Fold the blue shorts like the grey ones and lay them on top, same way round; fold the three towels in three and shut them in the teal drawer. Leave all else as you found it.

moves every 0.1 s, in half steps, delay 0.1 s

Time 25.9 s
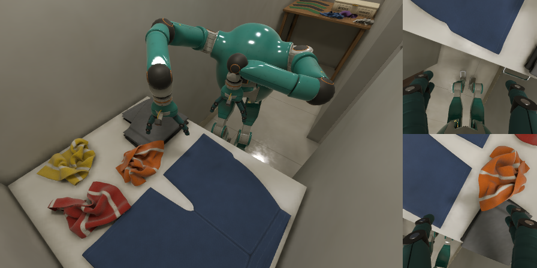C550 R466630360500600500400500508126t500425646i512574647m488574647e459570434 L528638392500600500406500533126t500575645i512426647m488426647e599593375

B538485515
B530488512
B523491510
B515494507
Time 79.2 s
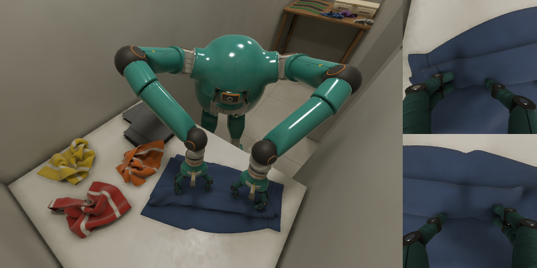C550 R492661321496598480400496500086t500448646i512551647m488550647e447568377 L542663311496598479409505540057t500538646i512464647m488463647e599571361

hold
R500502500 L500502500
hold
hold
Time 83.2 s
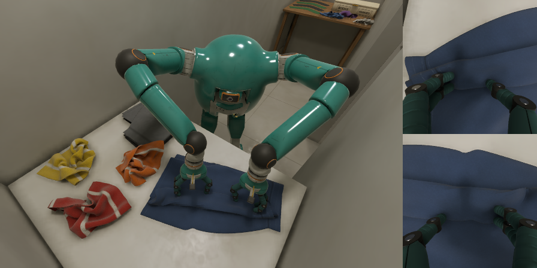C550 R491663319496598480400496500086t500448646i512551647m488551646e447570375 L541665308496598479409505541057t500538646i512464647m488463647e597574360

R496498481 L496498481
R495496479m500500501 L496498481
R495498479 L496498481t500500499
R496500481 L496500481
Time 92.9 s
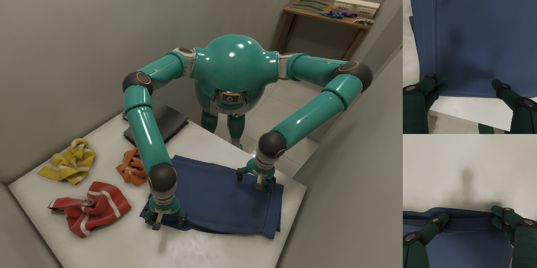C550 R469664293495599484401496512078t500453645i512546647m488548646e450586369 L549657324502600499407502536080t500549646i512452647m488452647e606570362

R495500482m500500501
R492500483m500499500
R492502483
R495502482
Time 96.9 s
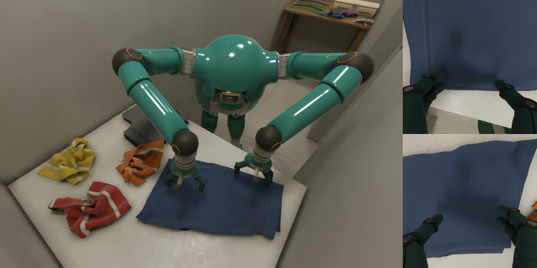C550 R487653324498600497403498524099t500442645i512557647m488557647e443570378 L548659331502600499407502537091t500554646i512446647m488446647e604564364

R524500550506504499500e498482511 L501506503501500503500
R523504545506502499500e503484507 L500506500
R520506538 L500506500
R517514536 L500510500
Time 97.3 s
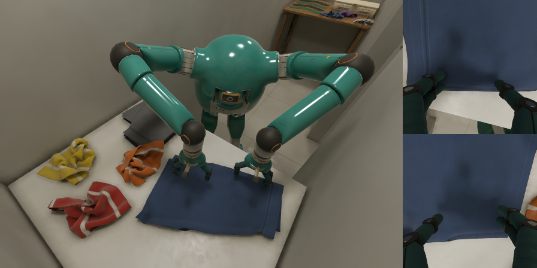C550 R492654334498600500403498525099t500442645i512557647m488557647e443566380 L548661331500600499407501537091t500554646i512446647m488446647e605565364

R513522533 L500512500
R513528531 L500514500
R511532530 L500516500
R510532528 L500516500
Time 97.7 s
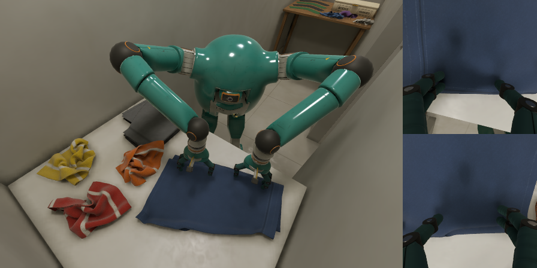C550 R495660341498600500403498525099t500442645i512557647m488557647e443567379 L548664331501600500407501537091t500554646i512446647m488446647e604566363

R507530524 L498514499
R507518515501500498500 L500508500
hold
L501500498
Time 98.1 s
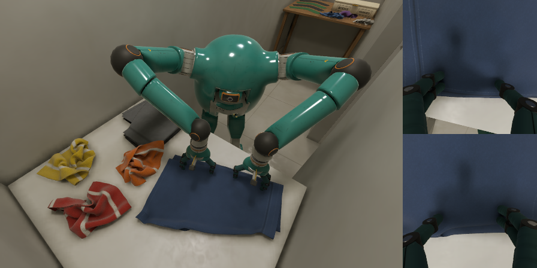C550 R496664345499600500403499525099t500442645i512557647m488557647e443568379 L548665331500600500407501537091t500554646i512446647m488446647e604567363

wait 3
L500502500
R500502500
hold
R500504500
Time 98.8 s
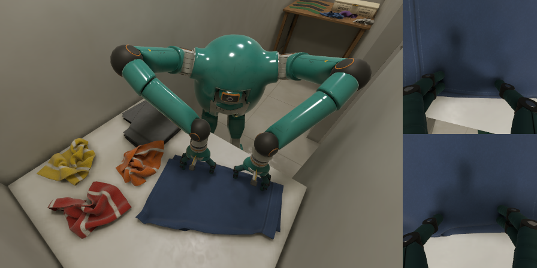C550 R496664345499600501403499525099t500442645i512557647m488557647e443568379 L548666331500600500407501537091t500555646i512446647m488446647e604567363

L500502500
R500502500
R500502500
L500502500
Rt500499501
R500502500
Lt500501499
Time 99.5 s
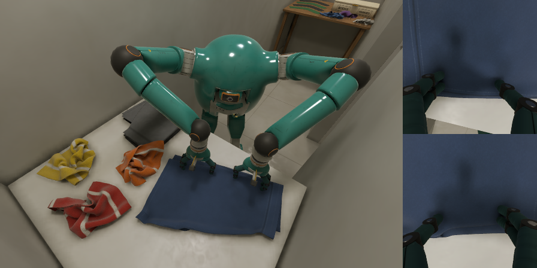C550 R496664345499600500403499525099t500441646i512557647m488557647e443569378 L548666331501600499407501537092t500555645i512446647m488446647e603568362

Rm500501500 L500502500
hold
hold
Rt500499499 Li500500499
Lm500500499
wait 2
L500502500
R503502502 L505502503499500497500
R508502506m500501499 L508502506t500500501m500500501
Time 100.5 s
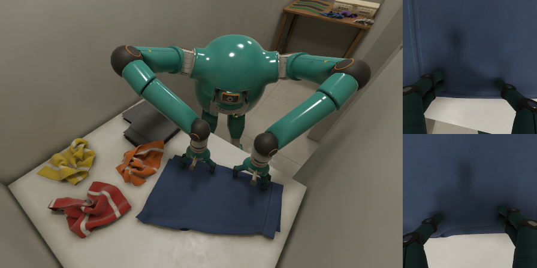C550 R496664345499600501403499526100t500441645i512558647m488558647e443569378 L549666331501600499407502537092t500555645i512446646m488446646e603567363

R510500510 L509502508i500500501
R510500510 L512500508t500499501
R512502508 L512500508
R510502507m500499500 L509502508
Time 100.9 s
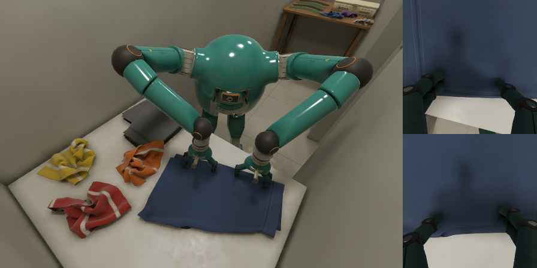C550 R498664347499600500403499526100t500441645i512558647m488558646e444568378 L551666333502600499407502537093t500556646i512446647m488446647e605566363

R510500507500500500500t500499501m500499501 L509502508
R509500508 L510502507t500499500
R507502505
Lt500498500
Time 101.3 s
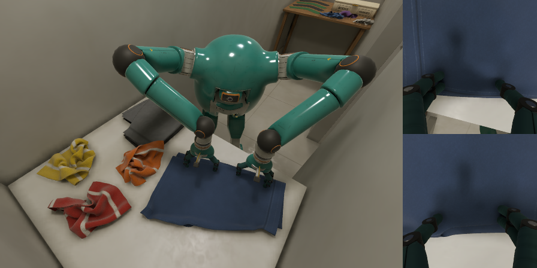C550 R500664348499600500403499526100t500441646i512558647m488558647e445568378 L552666334502600499407502537092t500555646i512446647m488446647e607566364

R500502500
Rm500499500 Li500501500
R500498500t500503499i500496500m500496500 L502500501t500496500i500504500m500504500
R494484501t500508499i500495500m500495500 L500494500t500495500i500510500
R491468503t500511501i500491501m500491501 L498486499i500505500m500505500
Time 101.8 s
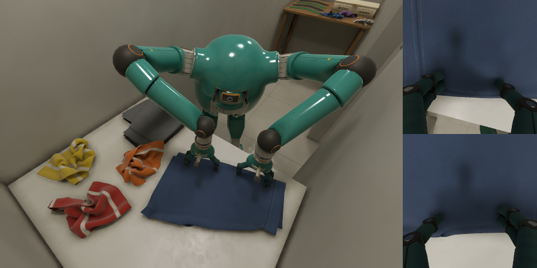C550 R500664348499600500403499526097t500443646i512556646m488556647e445567378 L552666334502600499407502537089t500554646i512448647m488448647e607566364

R488458504t500523500i500482501m500482501 L496480499i500505500m500505500
R486456503t500530497i500475499m500476499 L496478499t500498500i500503500m500505500
R484460501t500492499i500500499m500500499 L496480499m500505500
R487476501t500487499i500508499m500508499 L497488501t500497500m500503500
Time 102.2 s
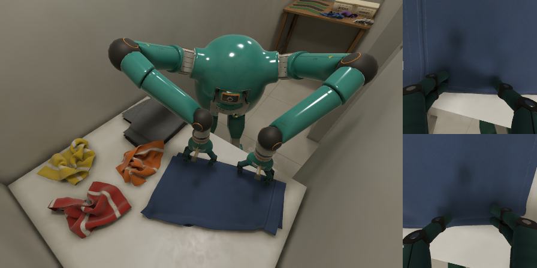C550 R497655349499600500403499525051t500469645i512536647m488537647e440564383 L552662334502600499407502537079t500550646i512454647m488453647e607564365

Rt500493500i500503500m500502500 Lt500496500
Rt500496500i500504500m500504500 Lt500493500i500506500m500505500
R500500500t500497500i500503500m500503500 L500500500t500500499i500501500m500501500
R487494501 L497496501t500496500i500504500m500504500
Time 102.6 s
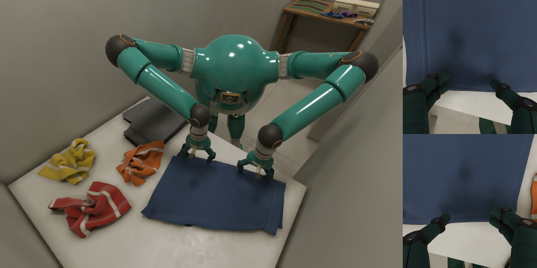C550 R496653349499600500403499525072t500455646i512544647m488544647e440564384 L551661334502600499407502537070t500544646i512458647m488457647e607563365

R473488501500498500500 L493492503t500501500i500498500m500498500
R460484502 L491488503
R456484501500498500500 L489488505502502501500
R453484502500496500500 L488486504
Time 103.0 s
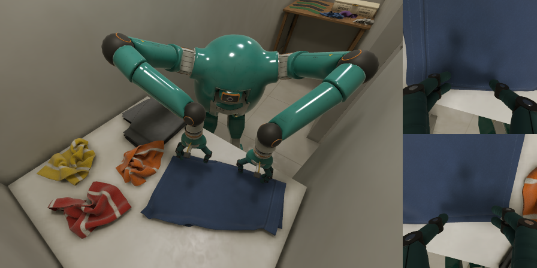C550 R490650349499600500403499524079t500451645i512547647m488547647e433564388 L550659335502600499407502537071t500545646i512457647m488456647e607563365

R451482501 L489486502i500499500
R447482500500498500500 L488486504
R445486499500496500500 L487488505499502502500
R445488499e470502533 L487488505501502503500
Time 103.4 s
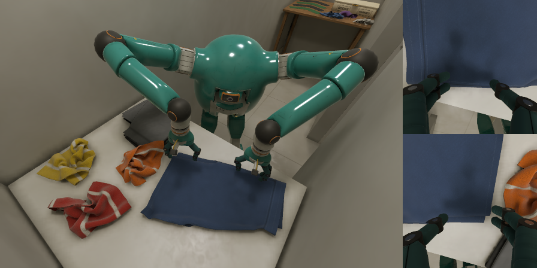C550 R478646349500600500402500522079t500451645i512547647m488547647e425565396 L547656335501600500407501538072t500545646i512456647m488456647e606561366

R444490500500498500500 L489488505
R444494500500496500500 L489490505
R442500499e468524529 L488490507
R441500498499498502500e468528529 L488490507
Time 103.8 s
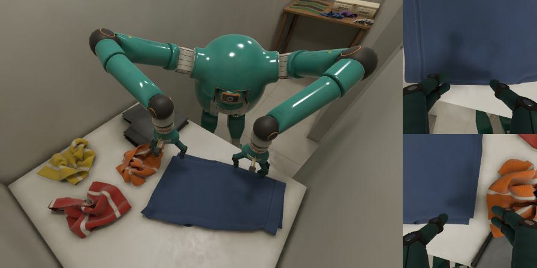C550 R466645349500600500402500519079t500451645i512547647m488547647e418568403 L545653337500600500408500539072t500545646i512456647m488456647e605560366

R441500498499496502500e474520528 L488492507
R443500498 L487492505
R443500498502498501500 L488492507
R445500499 L488492507
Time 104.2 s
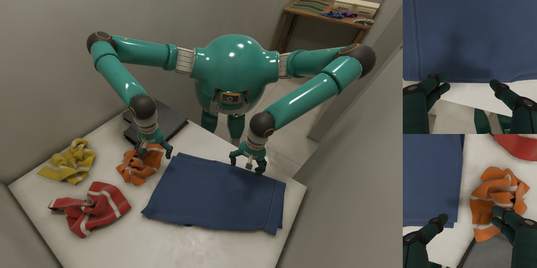C550 R453645349500600500401500517079t500451645i512547647m488547647e412572409 L542652338500600500408500538072t500545646i512456647m488456647e603559367

R446502497500498500500 L488494507500502500500
R449504497 L488494507
R452502496499498502500 L491496506
R456502497501496503500 L492496504
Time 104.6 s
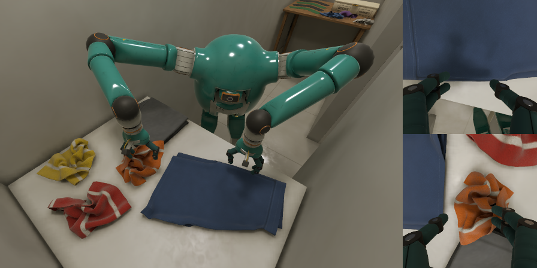C550 R442645348500600500401500516079t500451645i512547647m488547647e409574413 L539650339500600500408500539072t500545646i512456647m488456647e601559367

R458504498 L492498504
R471504500 L495498504
hold
hold
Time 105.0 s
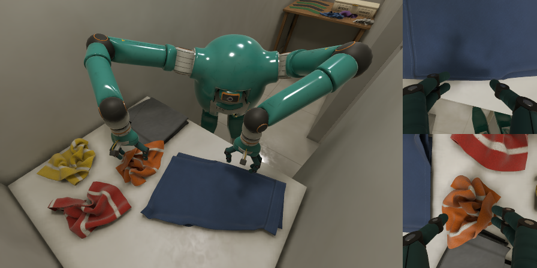C550 R434646347500600500401500514079t500451645i512547647m488547647e408576415 L538649340500600500408500539072t500545646i512456647m488456647e600558367

hold
hold
R499514497
R498528496
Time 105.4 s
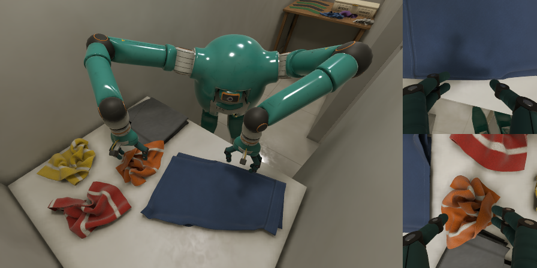C550 R434646347499600500401500514079t500451645i512547647m488547647e408576415 L538649340500600500408500539072t500545646i512456647m488456647e600558367

R497536498
R497538498499500497500e502502494
R498540499
R499538497
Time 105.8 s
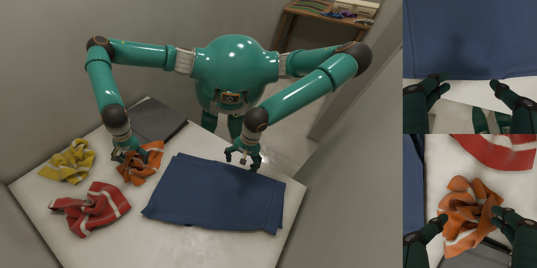C550 R434654347501600500401501514079t500451645i512547647m488547647e408577413 L538649340500600500408500539072t500545646i512456647m488456647e600558367

R500536500
R500530500
R500518500500498500500
hold
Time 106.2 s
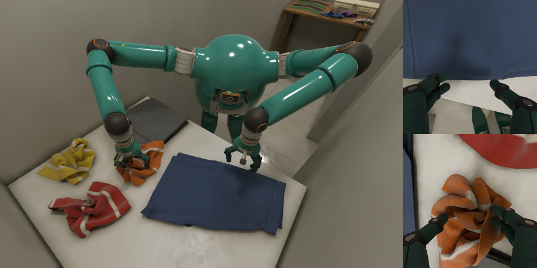C550 R434661347501600500401501514079t500451645i512547647m488547647e409578411 L538650340500600500408500539072t500545646i512456647m488456647e600558367

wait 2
Rt500505500i500496500m500496500
Rt500506500i500495500m500495500
Ri500495500
Rt500505500i500495500m500495500
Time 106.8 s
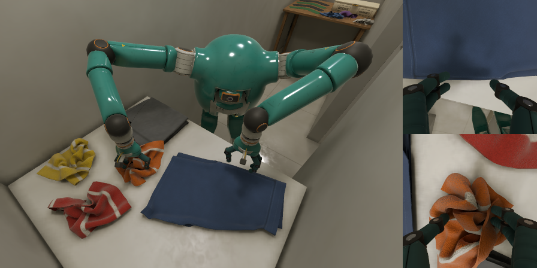C550 R434662346501600500401501514072t500456645i512544647m488544647e409578411 L538649340500600500408500539072t500545646i512456647m488456647e600558367

Rt500504500i500495500m500495500
Rt500504500i500495500m500495500
Rt500505500i500495500m500495500
Rt500505500i500495500m500495500
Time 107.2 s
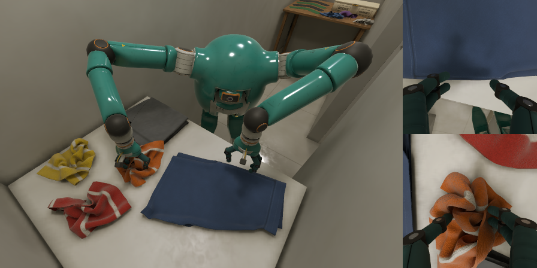C550 R434661346501600500401501514062t500460645i512539647m488539647e409578411 L538649340500600500408500539072t500545646i512456647m488456647e600558367

Rt500505500i500495500m500495500
Rt500505500i500495500m500495500
Rt500505500i500495500m500495500
Rt500505500i500495500m500495500
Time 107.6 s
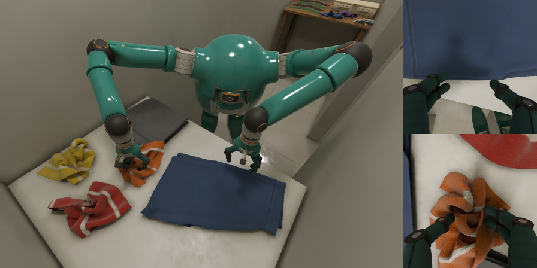C550 R434661346501600500401501514051t500466645i512534647m488534647e409578411 L538649340500600500408500539072t500545646i512456647m488456647e600558367

Rt500505500i500495500m500495500
Rt500505500i500495500m500495500
Rt500505500i500495500m500495500
Rt500505500i500495500m500494500
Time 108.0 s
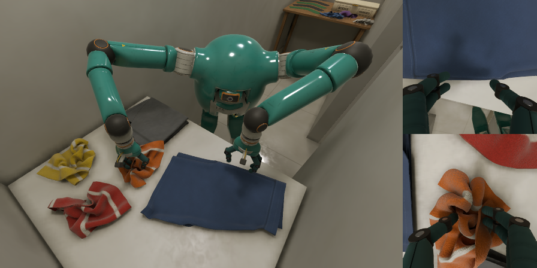C550 R434661346501600500401501514040t500472646i512528647m488529647e409578411 L538649340500600500408500539072t500545646i512456647m488456647e600558367

Rt500505500i500495500m500494500
Rt500505500i500495500m500494500
Rt500505500i500495500m500494500
Rt500505500i500495500m500494500
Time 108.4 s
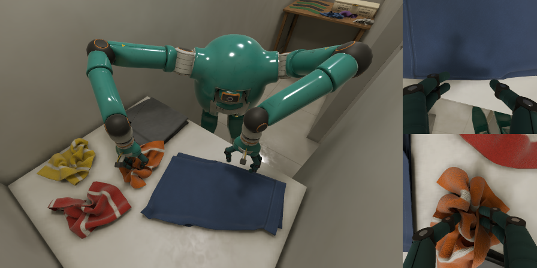C550 R434661346501600500401501514029t500477646i512523647m488524647e409578411 L538649340500600500408500539072t500545646i512456647m488456647e600558367

Rt500506500i500494500m500494500
Rt500506500i500494500m500493500
Rt500506499i500494499m500493499
Rt500507499i500494499m500492499
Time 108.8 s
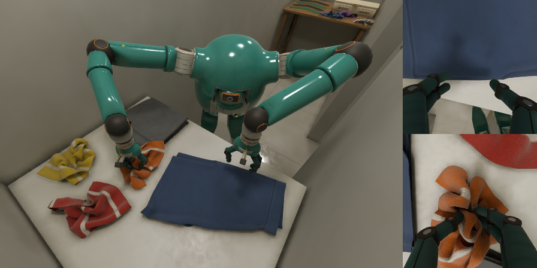C550 R434661346501600500401501514020t500482646i512518647m488518648e409578411 L538649340500600500408500539072t500545646i512456647m488456647e600558367

Rt500507499i500494499m500492499
Rt500502499i500494500
Ri500494500m500492499
Ri500493500m500491499
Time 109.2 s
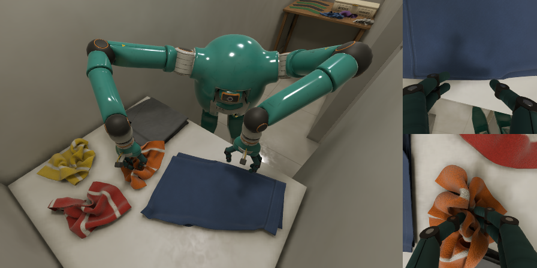C550 R434661346501600500401500514015t500483647i512514647m488515648e409578411 L538649340500600500408500539072t500545646i512456647m488456647e600558367

Ri500492499
Rt500503499i500492499m500491498
Rt500503499i500491499m500490498
Rm500495498
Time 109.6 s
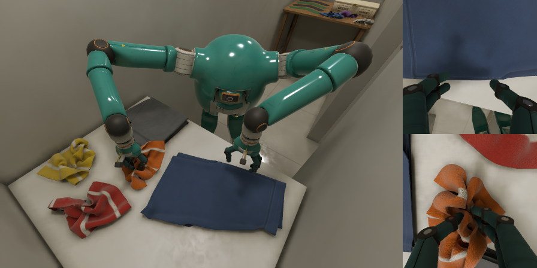C550 R434661346501600500401500514013t500480647i512510648m488510648e409578411 L538649340500600500408500539072t500545646i512456647m488456647e600558367

Ri500491498
Rt500515495i500489495m500488495
Rt500525489i500482490m500480491
Rt500533483i500476486m500474487
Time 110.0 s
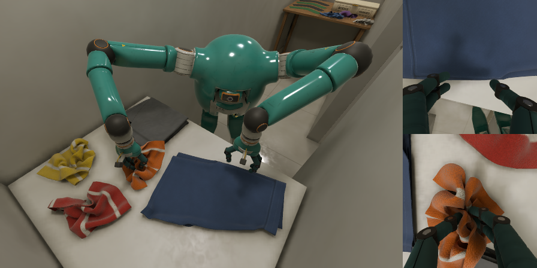C550 R434661346501600500401501514010t500480647i512506648m488507648e409578411 L538649340500600500408500539072t500545646i512456647m488456647e600558367

Rm500476487
hold
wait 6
R498484499
R498466496
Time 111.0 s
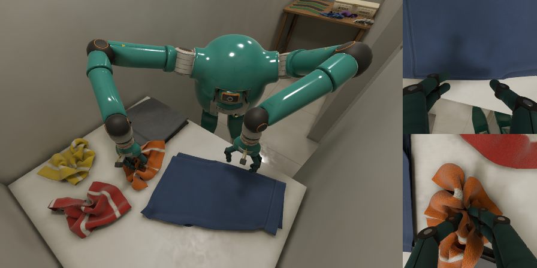C550 R434661347500600500401500514006t500482646i512505647m488504647e409578411 L538650340500600500408500539072t500545646i512456647m488456647e600558367

R497456493
R496452492500502500500
R496450492
R496450492
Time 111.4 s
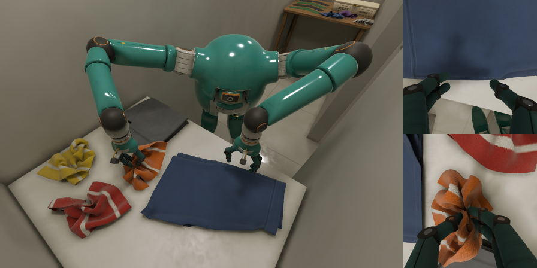C550 R433651345501600500401500514006t500482646i512505647m488504647e409576413 L538649340500600500408500539072t500545646i512456647m488456647e600558367

R494448491m500479488
R492446490499500502500e507482500
R493444488493500503500
R496444488489500502500
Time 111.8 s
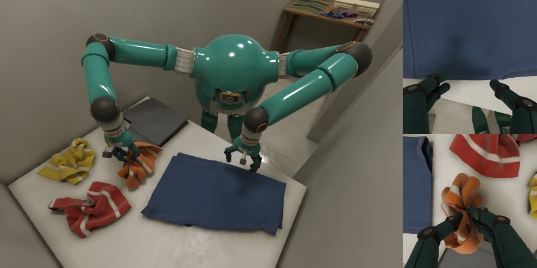C550 R432640343500600499401500514006t500482646i512505647m488504646e409573414 L538650340500600500408500539072t500545646i512456647m488456647e600559367

R496444488486498503500
R497444486485498504500
R500444483485498504500
R502446479486498503500
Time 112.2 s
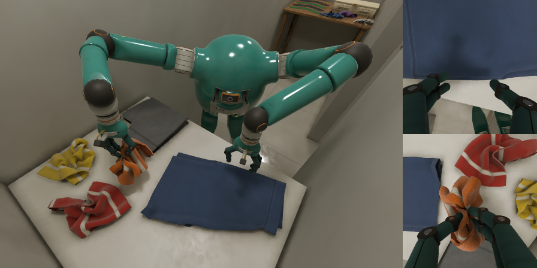C550 R431627340498599488401499513006t500482646i512505647m488504646e409572417 L538649340500600500408500539072t500545646i512456647m488456647e601559367

R503446478484498501500
R502450479483498503500
R505450479483498503500
R505452479486498503500
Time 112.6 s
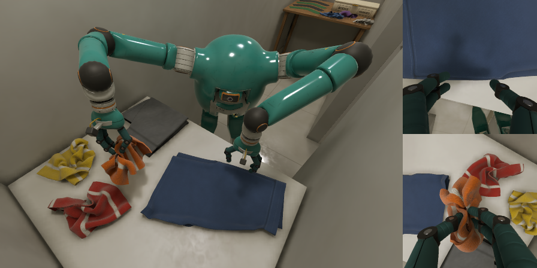C550 R431616335496597476401499511006t500482646i512505647m488504646e409570417 L538649340500600500408500539072t500545646i512456647m488456647e601559367

R506456477487498501500
R506458477487498501500e504500491
R505460479488498504500e502504489
R504466481489498502500e505496493
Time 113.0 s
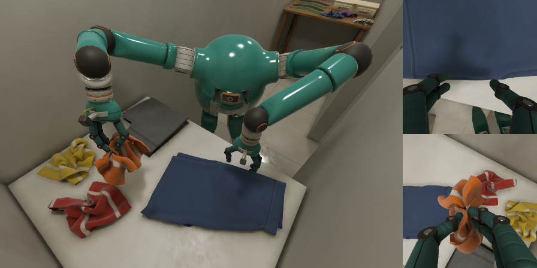C550 R432606330495594467401498510006t500482646i512505647m488504646e410570415 L538650340500600500408500539072t500545646i512456647m488456647e601559367

R502480489e504492498
R499494497497500501500e501498498
R500500500
hold
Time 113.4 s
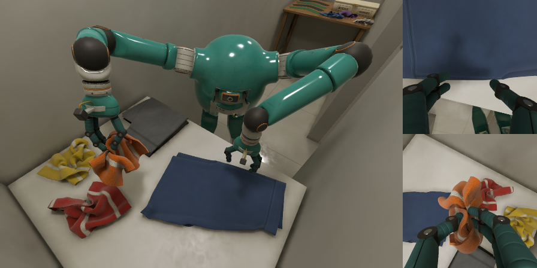C550 R433602328495593463400498510006t500482646i512505647m488504646e411569415 L538649340500600500408500539072t500545646i512456647m488456647e601559367

hold
hold
hold
hold
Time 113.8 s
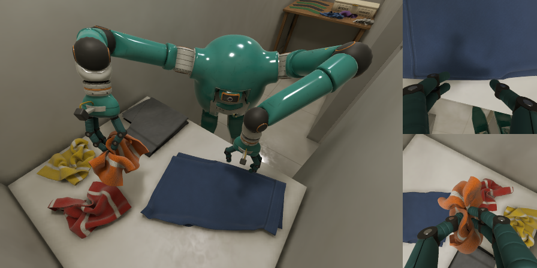C550 R433602328495593463400498510006t500482646i512505647m488504646e411569415 L538649340500600500408500539072t500545646i512456647m488456647e601559367

hold
hold
hold
hold
R509502484498500499500
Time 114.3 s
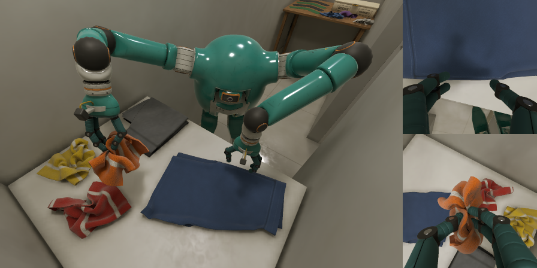C550 R433602328495593463400498510006t500482646i512505647m488504646e411569415 L538649340500600500408500539072t500545646i512456647m488456647e601559367

R518504466496502499500
R523506460494502498500
R523506460492502497500
R524506458492502497500
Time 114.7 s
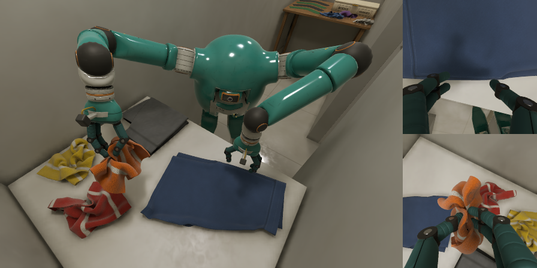C550 R437603321495591460401499511006t500482646i512505647m488504646e414568410 L538650340500600500408500539072t500545646i512456647m488456647e601559367

R525508456492502497500
R528510456491502499500
R528510456491502499500
R529512454491502496500
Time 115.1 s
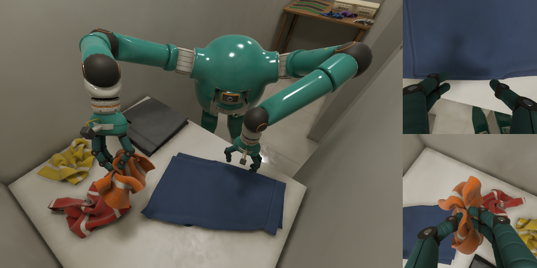C550 R442605311495589455401501513006t500482646i512505647m488504646e418568403 L538649340500600500408500539072t500545646i512456647m488456647e601559367

R529512454491502496500
R529514454489504498500
R532514454489504498500e525494471
R534516453491502496500e526496469
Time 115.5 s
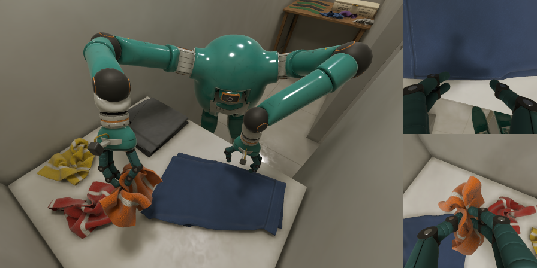C550 R450608299496586448401505516006t500482646i512505647m488504646e423568396 L538649340500600500408500539072t500545646i512456647m488456647e600559367

R536514454491502496500
R538518456491504496500
R538518456489504498500
R538518458489502498500
